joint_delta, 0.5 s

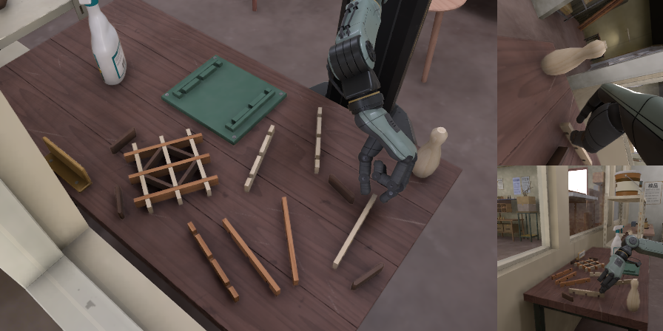R joints -15 10 93 35 -64 -90, 625 250 47, 56 6 -83, 0 100 7, 8, tips 20 37 148, 21 76 150, 8 53 90, -14 49 79. Torso joints 639. Base. Camera 1151 296 777, -50 -33 -80, -52 85 -2

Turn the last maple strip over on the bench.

R499496459513537471499t500500500i500500500m500500500r500500500 B500500500
